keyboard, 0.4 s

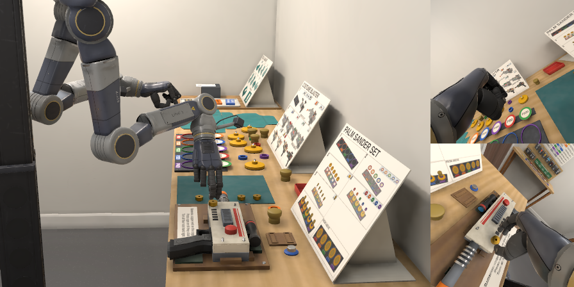R 0 526 1388, 0 100 0, 17 0 -99, 31, tips 15 24 124, 24 70 125, 7 70 125, -10 40 67, -21 39 60. L -128 394 1844, 64 76 4, -76 64 -4, 0, tips 21 -44 80, 17 -48 124, 6 -44 74, -10 -40 66, -22 -39 59. Base. Camera 614, 0 27 96, 100 -1 0

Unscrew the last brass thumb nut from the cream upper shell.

R> f5
